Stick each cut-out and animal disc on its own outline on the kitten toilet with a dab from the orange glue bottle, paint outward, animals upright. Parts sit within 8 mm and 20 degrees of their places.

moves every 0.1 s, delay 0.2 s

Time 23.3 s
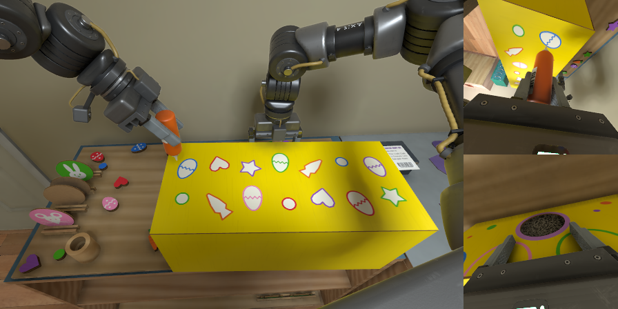C546 R530623360501599490600500504110e580529341 L475578331557582499501500600035e391511282 E482547

R500472503 L505506500500544500500
R502457500 L505511500500542500500
R508446495501502500500 L504512499501532500500
R517443489502504500500e521460478 L502511498501519500500
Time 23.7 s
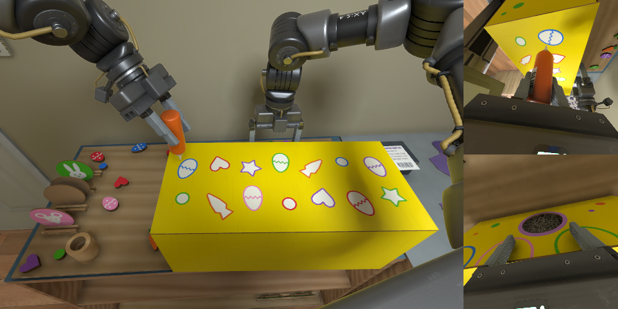C547 R530613361501599489600500505110e580522338 L476580331548582469553500585035e410509289 E482547

R532443482504508500500e537457468 L499507497
R545448475505512500500e549461460 L499502498500502500500
R552460472505514500500e554472457
R549476475504512499500
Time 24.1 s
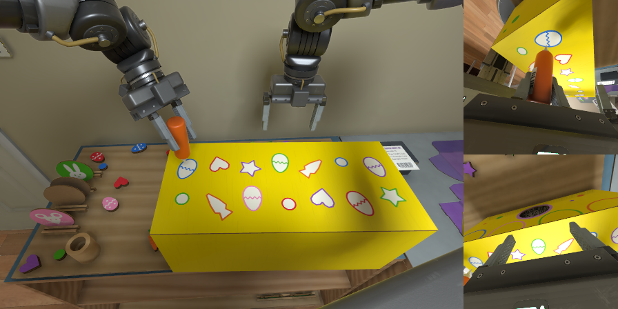C546 R543590355500600495600500494110e595507327 L477583331543582462567500574035e418509292 E482547

R536493483503509499500 L501500500
R520503491
R506505497500502499500
hold
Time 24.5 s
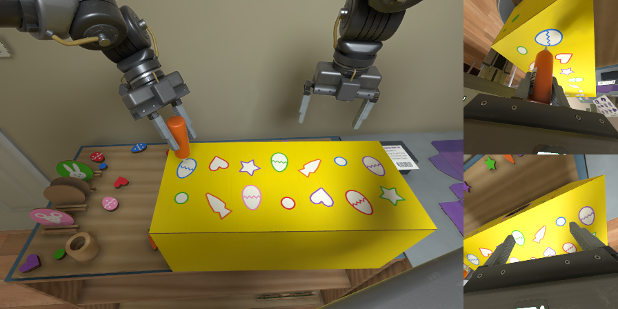C546 R557585347499600500598501481110e609504316 L477583331542582462567500574035e417509293 E482547

hold
hold
R501500499
hold
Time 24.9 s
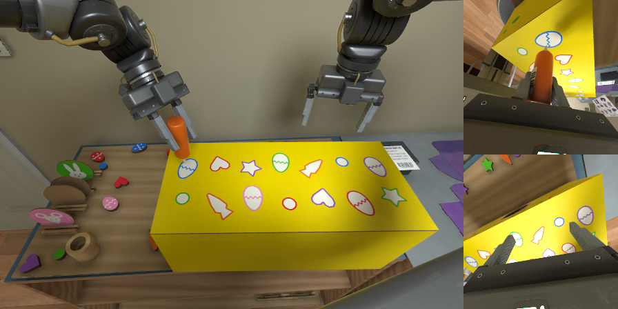C546 R558585347500600500598500481110e610505316 L477583331543582462567500574035e418509292 E482547

hold
L499502501
L499505502
L500509501
